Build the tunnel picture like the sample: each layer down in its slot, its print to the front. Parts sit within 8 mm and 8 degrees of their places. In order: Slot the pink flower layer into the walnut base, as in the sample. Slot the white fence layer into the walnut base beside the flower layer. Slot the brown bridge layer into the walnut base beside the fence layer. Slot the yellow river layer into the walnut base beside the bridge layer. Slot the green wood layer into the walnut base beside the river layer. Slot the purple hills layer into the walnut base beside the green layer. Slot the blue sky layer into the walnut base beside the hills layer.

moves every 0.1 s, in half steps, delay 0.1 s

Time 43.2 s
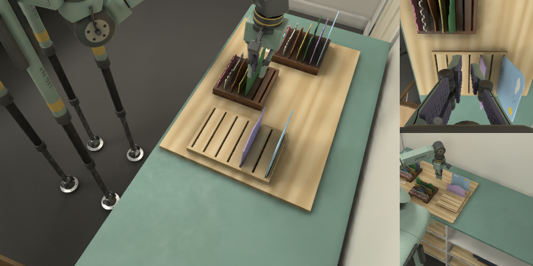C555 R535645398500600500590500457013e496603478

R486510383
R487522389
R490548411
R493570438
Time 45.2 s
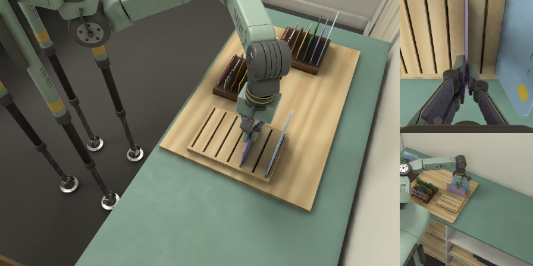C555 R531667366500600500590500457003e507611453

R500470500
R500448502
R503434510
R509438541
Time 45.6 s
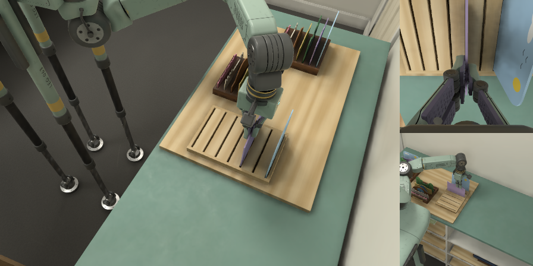C555 R531659366500600500590500457002e505607453

R517458577
R522478598
R523488606
R523496606
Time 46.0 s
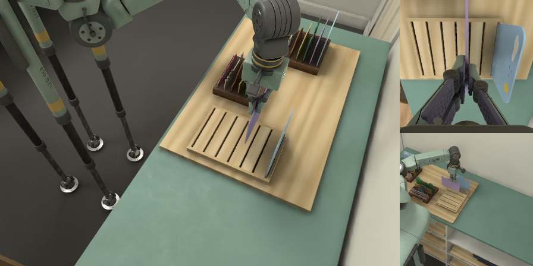C555 R534651382501600499590499457002e501605468

R525498606
R524500604
R524502604
R521508596
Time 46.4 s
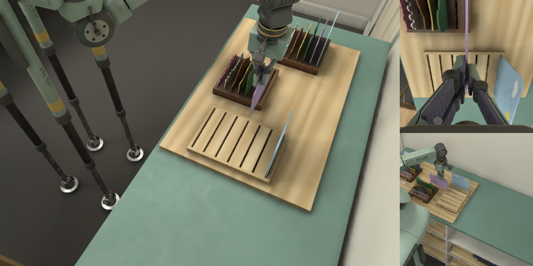C555 R538651401501600499590499457002e496606480

R518512588
R514520567
R510530549
R505532524
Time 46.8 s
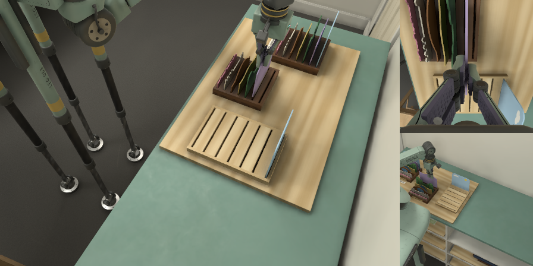C555 R542653419500600500590499457002e490610492

R503528508
R500518500
hold
hold
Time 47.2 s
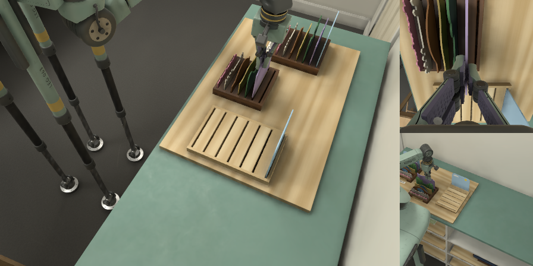C555 R543659422500600500590500456002e490613494

hold
R502502500
R502506500
R500508500
R500508500
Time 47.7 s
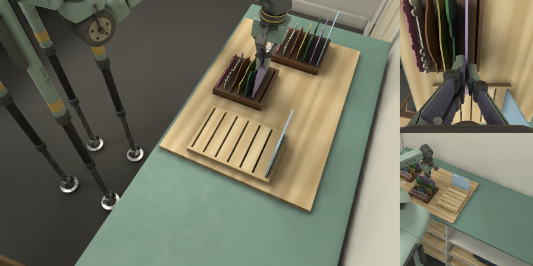C555 R543660422500600500590500457002e490613494

R500510500
R500510500
R500510500
R500510500
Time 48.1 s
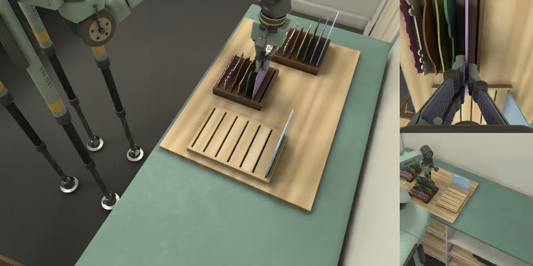C555 R543661422500600500590500457002e490614494

R500510500
R500510500
R500510500
R500510500e498496500
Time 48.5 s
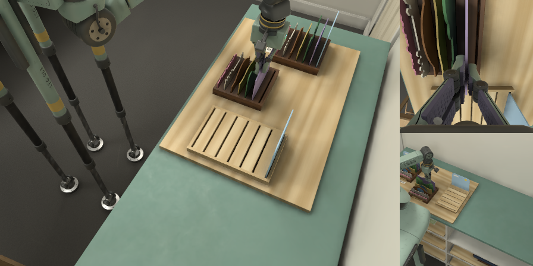C555 R543663422500600500590500457002e490615495

R500508500
hold
hold
R500502500500500500510
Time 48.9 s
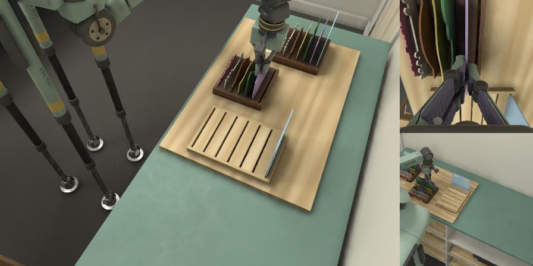C555 R543665422501600500590499457002e490614495

R500502500500500500507
hold
hold
R500492500
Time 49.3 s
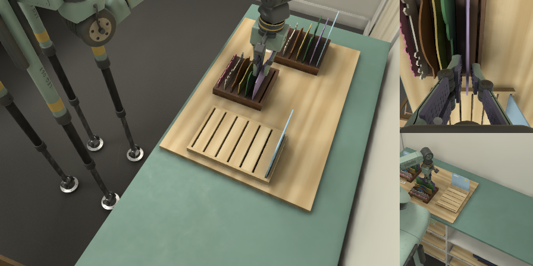C555 R543665422500600500590500457013e490614495

R500476500
R500454498
R502430496
R505424473
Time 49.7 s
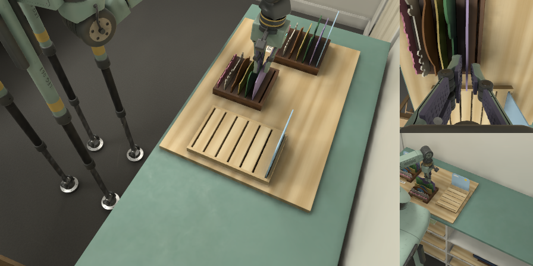C555 R543661422501600500590499457013e489612494

R515436438
R521456407
R524468393
R519476389
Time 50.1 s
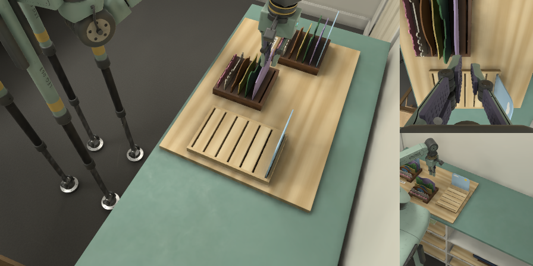C555 R546646408500600500590500457013e497605478

R517482391500500500500
R515486387
R513490386
R505494389
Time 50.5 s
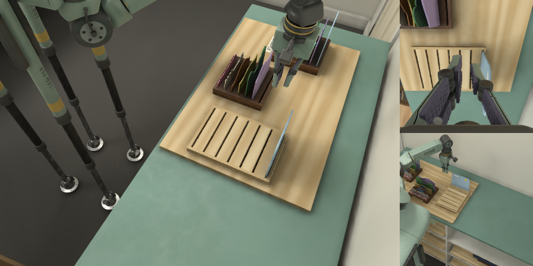C555 R550643388499600500590501457013e502603461

R495500388
R486516397
R482536414
R486552445
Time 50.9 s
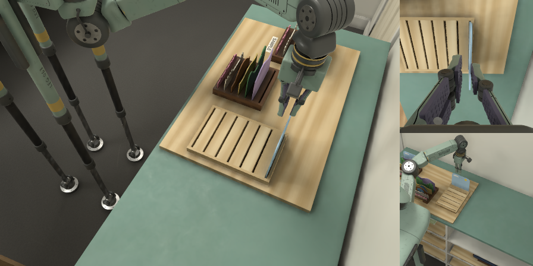C555 R548644363499600500590501456013e505605438

R491562475
R497558494
R500546502
R500528500
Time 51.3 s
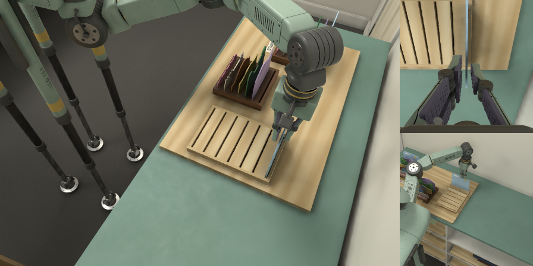C555 R547655358500600500590500457013e507609437

hold
hold
hold
hold
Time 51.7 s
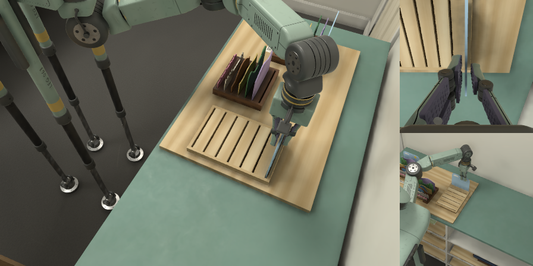C555 R547658358500600500590500457013e507611438

hold
R500500500500500500487
hold
hold
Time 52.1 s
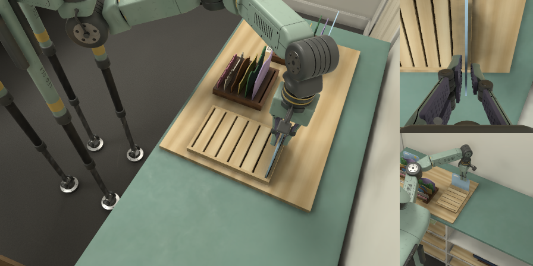C555 R547658358500600500590500457008e507611438

hold
hold
hold
R500498500
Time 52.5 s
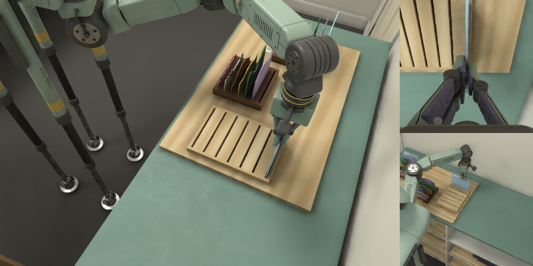C555 R547658358500600500590500457002e507611438

R500486500
R500470502
R499450512
R501440528
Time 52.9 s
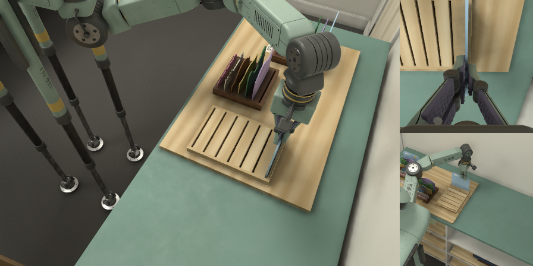C555 R547655358500600500590500457002e507609438

R503450560
R502468588
R502482604
R503488610
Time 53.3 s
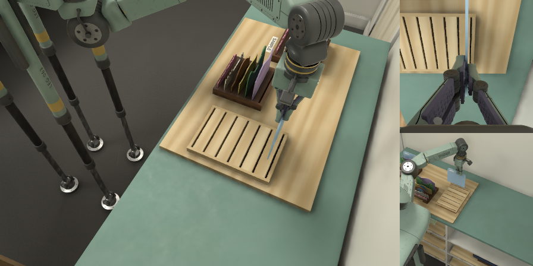C555 R547646369501600500590499457002e505604447

R503492610
R503494608
R502496606
R503498608
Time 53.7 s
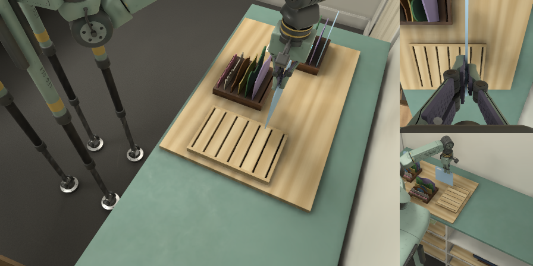C555 R548643395500600500590499456002e499604471

R502500602
R503506592
R502518572
R502528550
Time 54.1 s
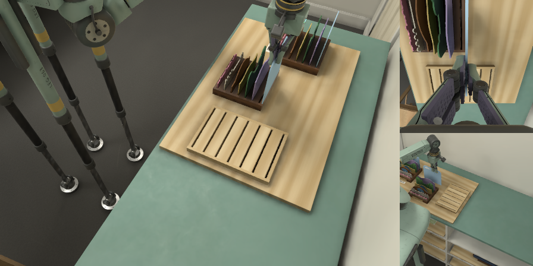C555 R548644415500600499590500457002e493606485

R501532528
R499528508
R500516500
hold
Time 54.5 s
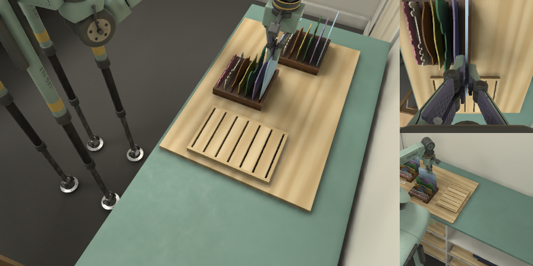C555 R548650420500600500590500457002e492608488

R500500500
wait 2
R500504500
R500510500
R500512500
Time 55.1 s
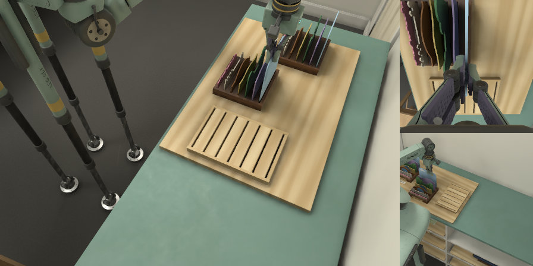C555 R548651420500600500590500457002e492609488

R500512500
R500510500
R500512500
R500512500
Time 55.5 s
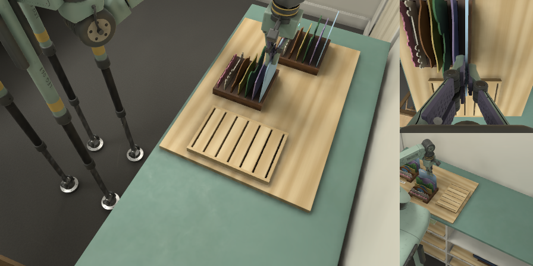C555 R548653420500600500590500457002e492610489

R500512500
R500510500
R500510500
hold
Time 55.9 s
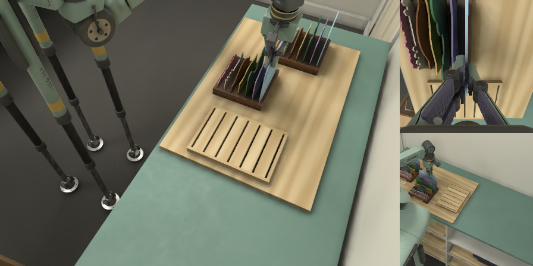C555 R548656420500600500590500457002e493611489

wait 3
R500502502500500500530
hold
hold
R502502500
hold
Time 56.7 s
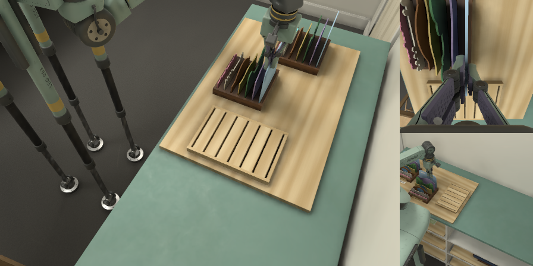C555 R548656420500600500590500456002e493611489

R500500500
hold
hold
hold
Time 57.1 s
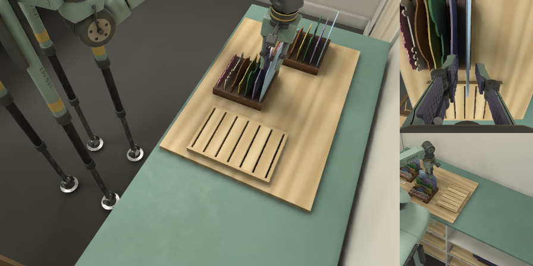C555 R548656420500600500590500457035e493611489

hold
R500498500
R500484500
R498468498
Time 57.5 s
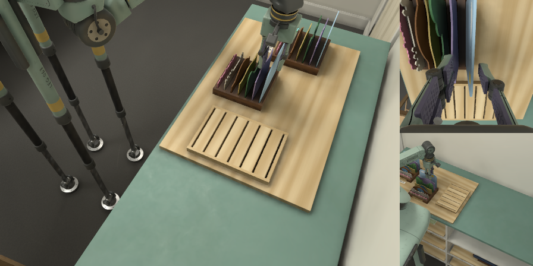C555 R548656420500600500590500457036e493611489

R492446497
R479432492
R454436483
R431450476
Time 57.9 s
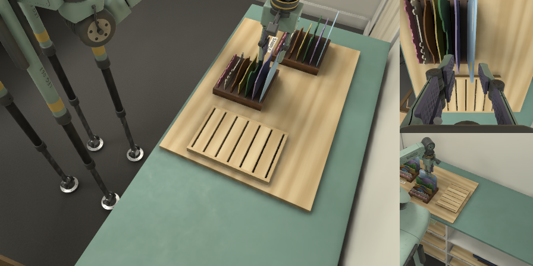C555 R546646419500600500590500457036e491607488

R427466476
R437478479
R454486483
R468492488
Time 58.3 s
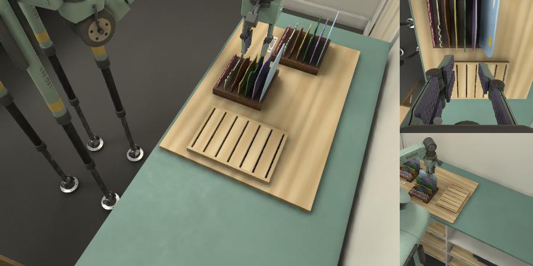C555 R532638414501600500590499457036e488601489

R483496494
R494500499
hold
hold
